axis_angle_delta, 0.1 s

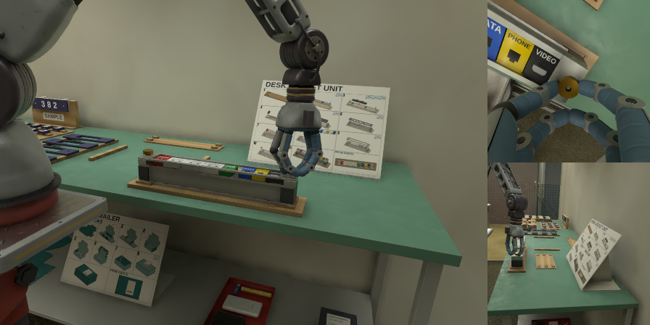R 613 -444 99, -6 -4 -100, 55 -84 0, 18, tips 18 -17 146, 18 17 146, -18 6 142, -18 -5 142. Base. Camera -63 -524 322, 91 27 -30, 30 -95 4

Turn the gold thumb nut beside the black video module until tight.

position: -0.2 0.8 0.0; rotation: 0.00 0.00 -1.00 30.5; gripper: 0.4; thumb: 0.0 1.7 -0.7; index: 0.0 -2.4 -1.1; middle: 0.0 -1.1 -0.6; ring: 0.0 1.1 -0.6
base: 0.0 0.0 0.0
